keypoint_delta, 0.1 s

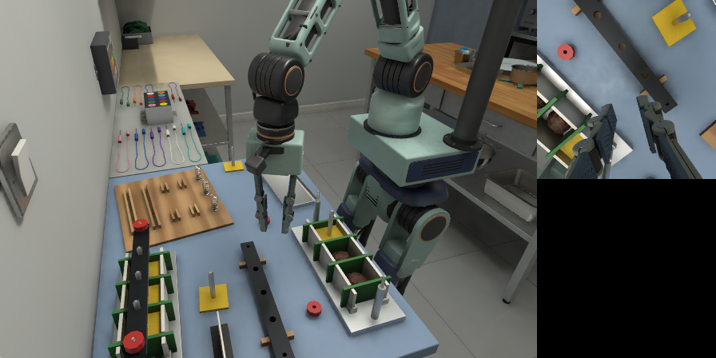R 15 444 557, 1 100 -1, -99 1 14, 30. Base. Camera 586, 0 53 85, 100 -1 0

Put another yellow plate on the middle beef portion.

R455507475493501501504500498 B500500500
